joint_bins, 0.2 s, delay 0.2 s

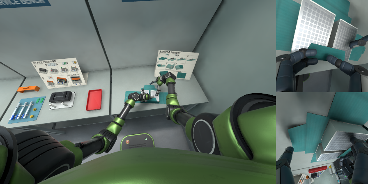R joints 15 21 66 38 -70 158, 592 -237 51, -23 45 -86, -97 -20 15, 126, tips 0 -84 140, 12 79 143, -12 83 142. L joints -34 6 84 51 -51 103, 478 -156 56, 23 -32 -92, 1 -94 34, 20, tips 0 19 129, 12 -20 131, -12 -16 130. Torso joints 753. Base. Camera 98 -10 891, 49 -6 -87, -12 -99 0

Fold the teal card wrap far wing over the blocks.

123 141 107 115 127 131 255 128 128 128 128 132 126 128 128 128 128 128 128 128 128 128 48 128 128 128 128 129 128 128 127 129 128 128 128 128
